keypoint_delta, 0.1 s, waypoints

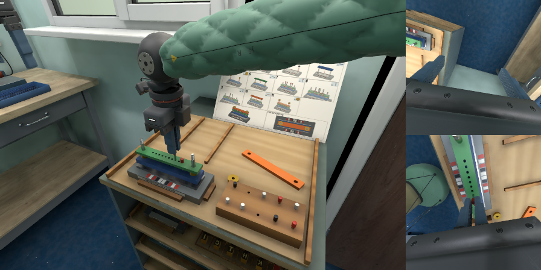R -79 302 393, 0 100 0, 45 0 89, 7. L -430 107 473, 0 100 0, -93 0 37, 110. Base. Camera 431, -2 56 83, 100 3 0

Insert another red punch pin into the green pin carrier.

R500505500503501507497501494 L500500500500500500500500500 B500500500
